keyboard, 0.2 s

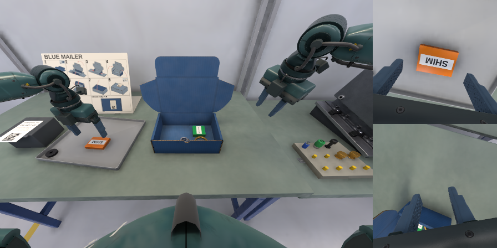R 270 235 352, 1 97 25, 50 21 -84, 43. L -367 338 334, 0 100 0, 100 1 -10, 99. Base. Head 0 41. Camera 407, 0 66 75, 100 0 0

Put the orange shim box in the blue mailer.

L> d3 f15 q1 x8
